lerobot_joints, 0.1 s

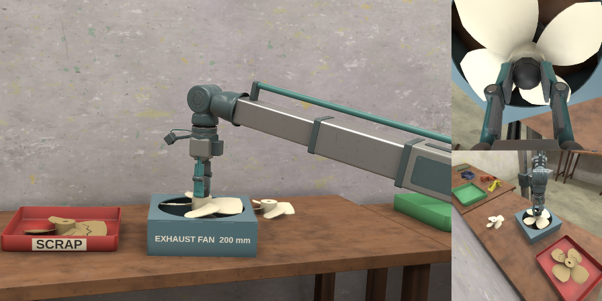R joints 53 100 186 186 0 -100 168, 549 -652 132, 0 0 -100, -65 -76 0, 33. Torso joints 565. Base. Camera 1110 935 524, -36 -92 -17, -93 36 4
{"j1.pos": 52.6, "j2.pos": 100.0, "j3.pos": 186.1, "j4.pos": 186.2, "j5.pos": 0.0, "j6.pos": -99.7, "j7.pos": 167.9, "grip.pos": 34, "t1.pos": 565.1, "forward.pos": 0.0, "left.pos": 0.0, "turn_left.pos": 0.0}

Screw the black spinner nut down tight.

{"j1.pos": 52.5, "j2.pos": 100.0, "j3.pos": 186.5, "j4.pos": 186.7, "j5.pos": 0.1, "j6.pos": -100.2, "j7.pos": 168.0, "grip.pos": 48, "t1.pos": 565.1, "forward.pos": -0.2, "left.pos": 0.0, "turn_left.pos": 0.0}
